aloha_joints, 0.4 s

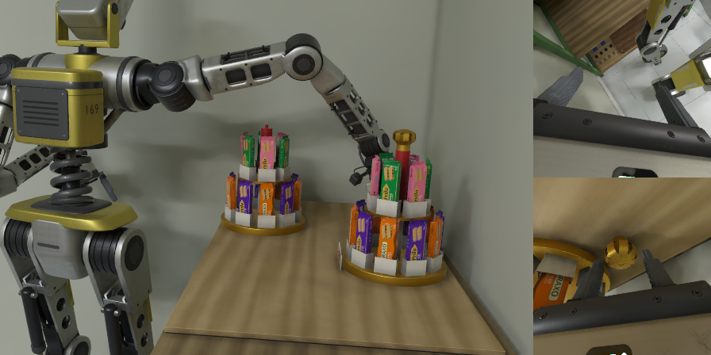R joints -32 112 -31 72 -64 38 -95, 247 -721 906, -9 -33 -94, 96 -27 0, 58. L joints -25 7 1 134 48 -105 71, 212 113 858, -5 -62 -78, -82 47 -32, 110. Torso joints 468. Base. Camera -1115 -844 1292, 93 31 -20, 33 -94 4
[-0.434, 0.128, 0.024, 2.342, 0.836, -1.829, 1.239, 1.00, -0.566, 1.961, -0.548, 1.261, -1.112, 0.659, -1.660, 0.53, 0.468, 0.000, 0.000, 0.000]

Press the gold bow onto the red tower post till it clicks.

[-0.435, 0.128, 0.025, 2.341, 0.837, -1.829, 1.239, 1.00, -0.664, 1.916, -0.454, 1.228, -1.156, 0.646, -1.634, 0.53, 0.468, 0.000, 0.000, 0.000]
